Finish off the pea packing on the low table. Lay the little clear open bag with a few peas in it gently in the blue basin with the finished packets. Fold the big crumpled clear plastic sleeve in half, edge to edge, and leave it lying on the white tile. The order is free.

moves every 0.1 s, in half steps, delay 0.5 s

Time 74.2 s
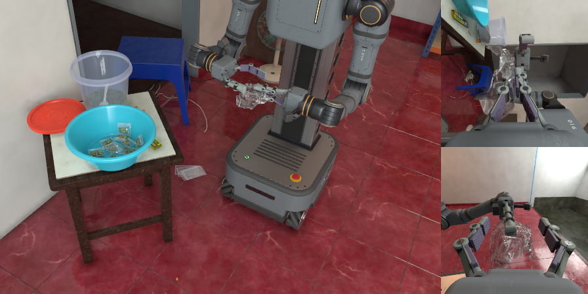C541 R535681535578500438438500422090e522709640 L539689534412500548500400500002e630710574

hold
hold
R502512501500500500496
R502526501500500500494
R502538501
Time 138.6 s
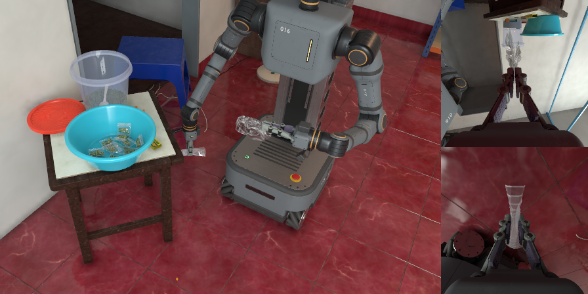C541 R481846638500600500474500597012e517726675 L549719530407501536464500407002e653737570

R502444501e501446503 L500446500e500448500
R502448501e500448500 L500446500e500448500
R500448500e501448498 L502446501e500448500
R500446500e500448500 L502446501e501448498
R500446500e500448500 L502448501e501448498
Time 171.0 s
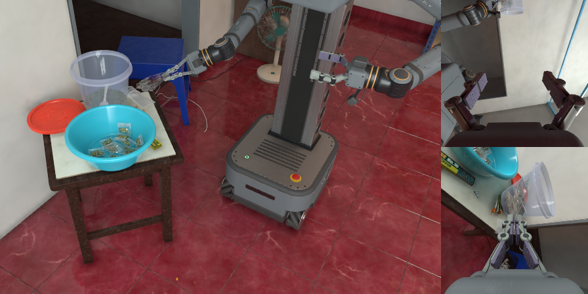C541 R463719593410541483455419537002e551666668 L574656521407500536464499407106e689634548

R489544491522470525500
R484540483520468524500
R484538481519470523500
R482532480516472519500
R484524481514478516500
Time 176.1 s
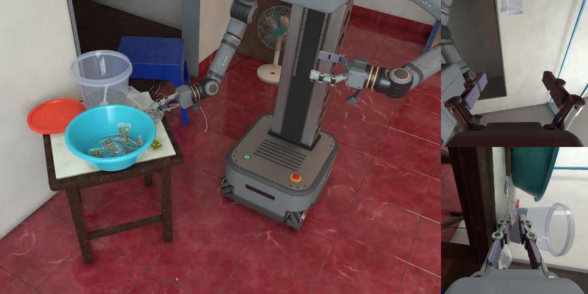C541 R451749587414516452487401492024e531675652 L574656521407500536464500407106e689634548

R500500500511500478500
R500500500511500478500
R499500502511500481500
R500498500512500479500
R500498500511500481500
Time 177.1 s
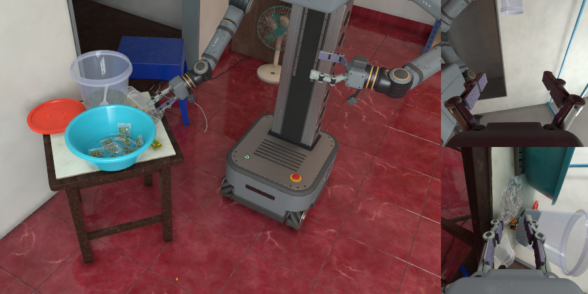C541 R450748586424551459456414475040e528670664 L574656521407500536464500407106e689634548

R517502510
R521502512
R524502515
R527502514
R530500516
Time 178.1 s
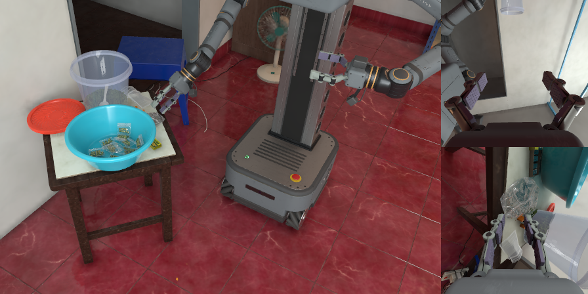C541 R456749589435567463442425467040e528667670 L574656521407500536464500407106e689634548

R521478512
hold
R501496503500500500500 L499498502501500498500
hold
hold
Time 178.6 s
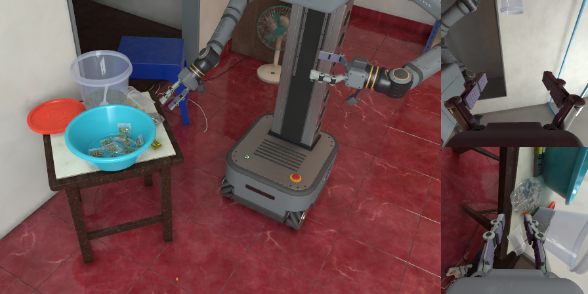C541 R464745594435567463442425467040e533663676 L574656521407500536464500407106e689634548

R509486505500500500512
R517470510500500500535
R530448516
R537432520500500500540
R540424522500500500540
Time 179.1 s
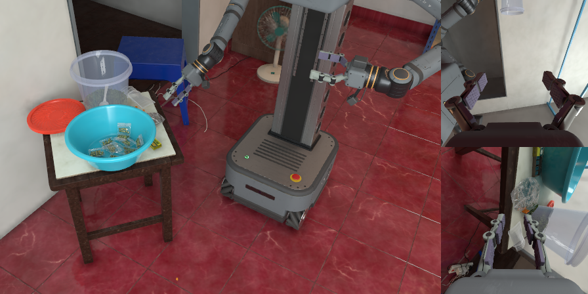C541 R466743595435567464442426467040e534662677 L574656521407501536464500407106e689634548

R540424522500500500540
R534438518500500500533
R524454515
R514474508
hold
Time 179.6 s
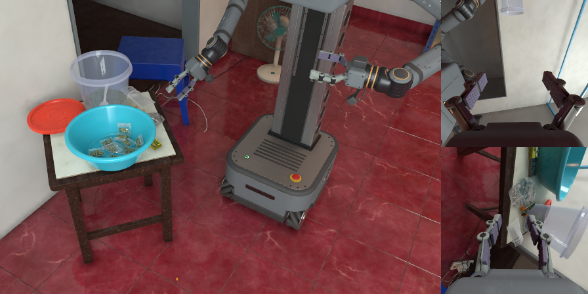C541 R471734598435567464442426467066e535655685 L574656521407500536464500407106e689634548

hold
hold
hold
hold
hold
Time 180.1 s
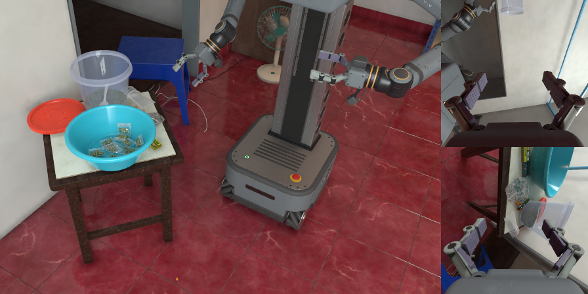C541 R477723601435567464442426467106e535648690 L574656521407500536464500407106e689634548

hold
hold
R499498502
hold
hold
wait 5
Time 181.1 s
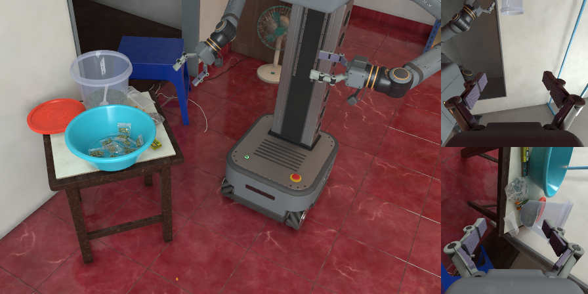C541 R477723601435567464442426467106e535648691 L574656521407501536464500407106e689634548

hold
hold
hold
hold
hold
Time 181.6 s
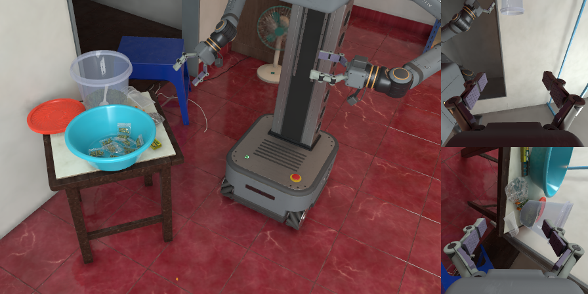C541 R477723601435567464442426467106e535648691 L574656521407501536464500407106e689634548

done
